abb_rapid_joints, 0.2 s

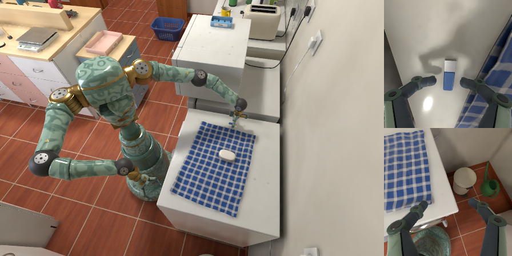R joints 94 31 -108 101 -128 45 -31, 484 -15 988, 56 32 -77, 50 -87 0, 51, tips 0 -31 96, 0 31 97. L joints 61 68 -89 41 -74 68 -75, 315 535 854, -6 -6 -100, 71 -70 0, 25, tips 0 19 84, 0 -18 85. Torso joints 436. Camera 770 20 1784, -49 26 -83, 51 86 -3
T_ROB_R: MoveAbsJ [94.1,31.2,-108.4,100.9,-128.1,45.4,-30.9], vmax, fine, tool0;
T_ROB_R: g_MoveTo 50.6;
T_ROB_R: Set_thumb [0.0,-30.9,96.3];
T_ROB_R: Set_index [0.0,30.5,97.0];
T_ROB_L: MoveAbsJ [61.2,67.8,-88.6,41.0,-74.3,67.6,-75.3], vmax, fine, tool0;
T_ROB_L: g_MoveTo 25.5;
T_ROB_L: Set_thumb [0.0,18.6,84.2];
T_ROB_L: Set_index [0.0,-17.8,84.7];
Set_torso [436.5];

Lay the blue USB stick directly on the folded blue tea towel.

T_ROB_R: g_MoveTo 50.7;
T_ROB_R: Set_index [0.0,31.1,97.3];
T_ROB_L: MoveAbsJ [60.9,67.6,-88.6,40.7,-74.1,67.4,-75.5], vmax, fine, tool0;
T_ROB_L: g_MoveTo 25.2;
T_ROB_L: Set_thumb [0.0,17.8,84.2];
T_ROB_L: Set_index [0.0,-18.0,84.8];
